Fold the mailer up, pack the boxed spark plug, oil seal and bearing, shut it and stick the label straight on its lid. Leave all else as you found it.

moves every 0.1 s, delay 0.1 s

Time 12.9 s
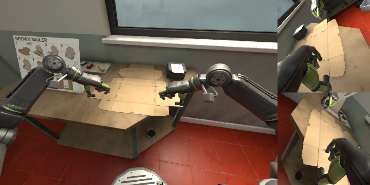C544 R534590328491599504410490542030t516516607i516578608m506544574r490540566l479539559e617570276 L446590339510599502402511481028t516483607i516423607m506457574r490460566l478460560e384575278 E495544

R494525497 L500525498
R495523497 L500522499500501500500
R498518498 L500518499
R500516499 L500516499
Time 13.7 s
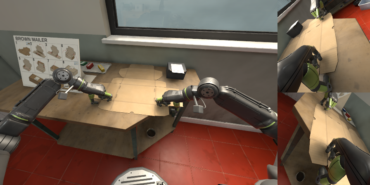C544 R531603328490599505410488542029t516516607i516577607m506544574r490540566l479539559e617575274 L447603339510599502402511482028t516483607i516423607m506457574r490460566l478460560e384581275 E495544

hold
R496502499 L504500499
R491500500i500500502 L509500498
R489499500 L511501498t501501500
R490499500i499503503 L511501498
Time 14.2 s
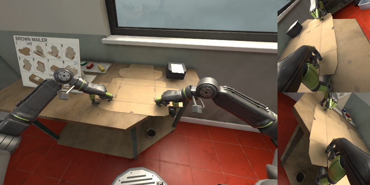C544 R530603328490599505410489542029t516516607i516575606m506544574r490540566l479539559e616576275 L448603339510599502402510482029t515484607i516423607m506457574r490460566l478460560e384581275 E495544

R492499500500500499500t500501500
Lt502497499
Rt502504499i500503501 L507502499t503496499
Rt502503500 Lt503495498
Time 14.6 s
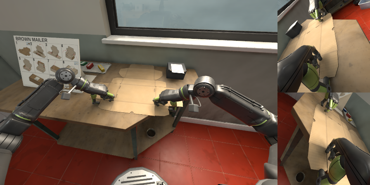C544 R528602329491599505410490542032t514513608i516577609m506544574r490540566l479539559e615576277 L449603339509600503402509482032t514487608i516423607m506457574r490460566l478460560e385581276 E495544

Rt501506499i500498499m500500498r500500499l500500499 L506502498t503494498
R495501500499498501500m500500497r500500497l500500498 L505502493499497499500
R496501500499495501500m500500497 L505502487499495499500t504493498
R496501501500494501500i500498500m500500497r500500497l501500498 L505501484500495499500
